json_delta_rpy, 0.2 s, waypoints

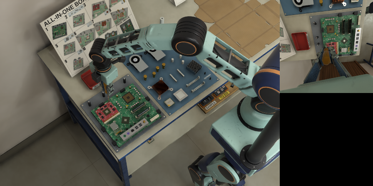R 504 354 146, 0 1 -100, -99 -17 0, 18. Base. Camera -184 678 1521, 38 -27 -88, -61 -80 -2

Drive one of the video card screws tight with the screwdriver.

{"arm": {"position": {"x": -0.3, "y": 0.1, "z": -0.7}, "rotation": {"roll": -0.1, "pitch": -0.5, "yaw": 49.5}, "grip": 0.00}, "base": {"forward": -0.1, "left": -0.4, "turn_left": 0.0}}
